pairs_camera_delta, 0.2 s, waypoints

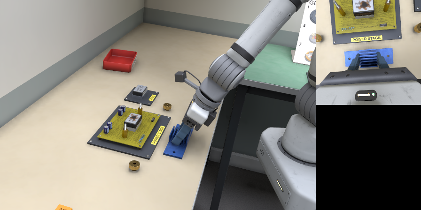R 59 81 949, -47 71 52, 27 -44 86, 48. Base. Camera 540, 9 -87 -48

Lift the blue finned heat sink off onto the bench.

position x=+0 y=+0 z=+0 rotation rx=-0.2 ry=-0.3 rz=-0.4 grip=+9 | base forward=+0 left=+0 turn_left=+0.0
